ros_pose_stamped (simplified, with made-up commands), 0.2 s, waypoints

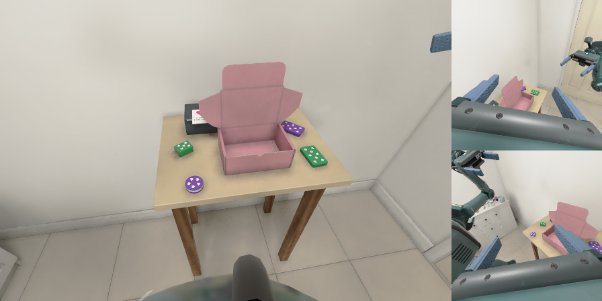R 365 -221 427, 29 90 -34, 95 -30 2, 110. L 355 117 551, 69 -68 -25, -72 -62 -30, 110. Base. Head 6 43. Camera 111 8 506, 73 7 -68, 10 -100 0
right_pose: {position: {x: 0.3649, y: -0.2215, z: 0.4268}, orientation: {x: -0.657, y: -0.488, z: -0.469, w: 0.334}}
right_gripper: {position: 0.1100}
left_pose: {position: {x: 0.3554, y: 0.1170, z: 0.5511}, orientation: {x: 0.675, y: -0.411, z: 0.597, w: 0.138}}
left_gripper: {position: 0.1100}
base: {forward: 0.0000, left: 0.0000, turn_left: 0.000}
head: {pan: 0.097, tilt: 0.750}

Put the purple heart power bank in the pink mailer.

right_pose: {position: {x: 0.3657, y: -0.2214, z: 0.4266}, orientation: {x: -0.657, y: -0.488, z: -0.468, w: 0.334}}
left_pose: {position: {x: 0.3564, y: 0.1171, z: 0.5509}, orientation: {x: 0.675, y: -0.411, z: 0.597, w: 0.138}}
base: {forward: 0.0297, left: -0.0270, turn_left: 0.067}
